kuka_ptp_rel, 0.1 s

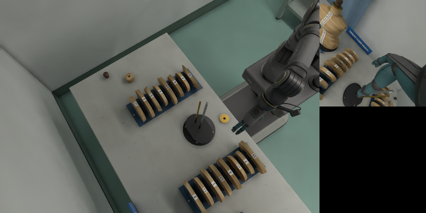R joints -22 -4 4 94 -18 57 31, 460 158 425, 0 0 -100, 100 0 0, 78, tips 13 -6 104, 18 84 106, 3 86 105. Torso joints 496. Base. Camera 815 240 1302, -15 -33 -93, -84 54 -6

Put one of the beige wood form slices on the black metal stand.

PTP_REL {A1 -0.19, A2 3.79, A3 0.14, A4 -1.16, A5 -1.22, A6 -2.35, A7 1.57}
GRIP(57.3)
SET_thumb({thumb_x 0.1, thumb_y 3.8, thumb_z 0.0})
SET_middle({middle_x 0.0, middle_y -3.0, middle_z 0.0})
